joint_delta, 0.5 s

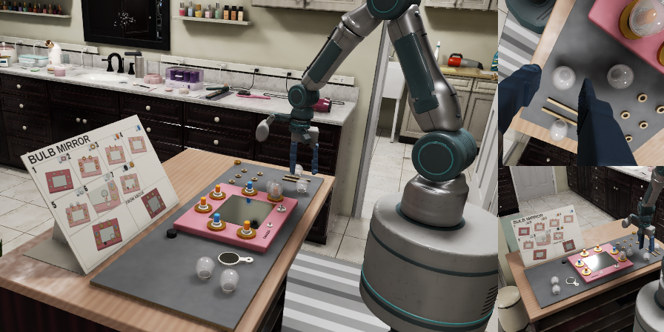R joints -3 24 122 1 33 53, 475 25 96, 0 1 -100, 78 63 1, 54. Torso joints 199. Base. Camera -321 1061 609, 65 -67 -37, -70 -71 6

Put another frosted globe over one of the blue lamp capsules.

R516511498492488491500 B500500500
